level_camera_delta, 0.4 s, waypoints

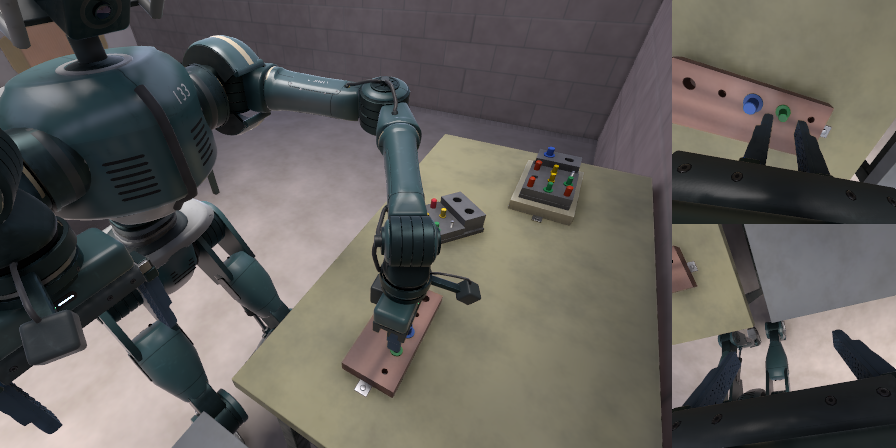R -229 306 174, 0 100 0, -54 0 -84, 110. L 78 509 322, 0 100 0, -47 1 -88, 27. Base. Camera 582, -3 64 77, 100 5 0

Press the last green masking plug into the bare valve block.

L500533502 B500500500
